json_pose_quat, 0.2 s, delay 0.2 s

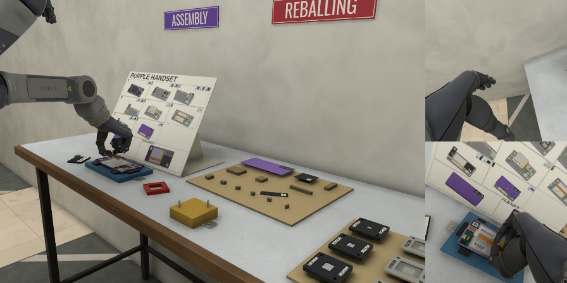R 319 -155 43, 5 17 -98, 94 -34 -1, 0, tips 18 35 107, 19 54 108, 6 44 66, -10 42 59, -22 41 53. L 493 280 445, 0 0 -100, -100 0 0, 96, tips 15 12 123, 21 -106 124, 4 -106 125, -13 -107 122, -28 -104 102. Base. Camera -424 -785 335, 89 38 -25, 40 -92 1
{"right": {"position": [0.319, -0.155, 0.043], "rotation": [0.054, -0.816, -0.571, -0.070], "gripper": 0.000, "thumb": [0.018, 0.035, 0.107], "index": [0.019, 0.054, 0.108], "middle": [0.006, 0.044, 0.066], "ring": [-0.010, 0.042, 0.059], "little": [-0.022, 0.041, 0.053]}, "left": {"position": [0.493, 0.280, 0.445], "rotation": [0.002, 0.707, -0.707, 0.000], "gripper": 0.096, "thumb": [0.015, 0.012, 0.123], "index": [0.021, -0.106, 0.124], "middle": [0.004, -0.106, 0.125], "ring": [-0.013, -0.107, 0.122], "little": [-0.028, -0.104, 0.102]}, "base": [0.000, 0.000, 0.000]}

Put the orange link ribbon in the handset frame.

{"right": {"position": [0.321, -0.145, 0.025], "rotation": [0.055, -0.817, -0.569, -0.074], "thumb": [0.018, 0.039, 0.105], "index": [0.019, 0.052, 0.108], "middle": [0.006, 0.044, 0.067], "ring": [-0.010, 0.041, 0.060], "little": [-0.021, 0.041, 0.054]}, "left": {"position": [0.493, 0.279, 0.445]}}
